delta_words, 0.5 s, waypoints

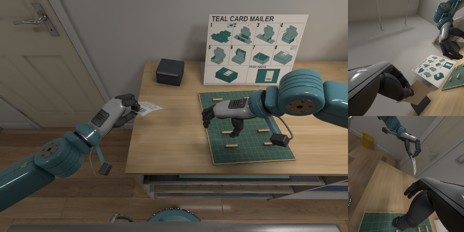R 141 406 241, 0 100 0, -88 0 47, 66, tips 15 6 124, 21 87 126, 4 87 125. L -113 368 291, 46 62 64, -35 79 -51, 0, tips 16 -37 125, 19 -46 117, 5 -46 114. Base. Head 0 54. Camera 539, 0 81 58, 100 0 0

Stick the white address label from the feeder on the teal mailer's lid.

R near 1 tipaway 0t499500500m500500500 L right 0t501478492i501509494m501506495 B498435496
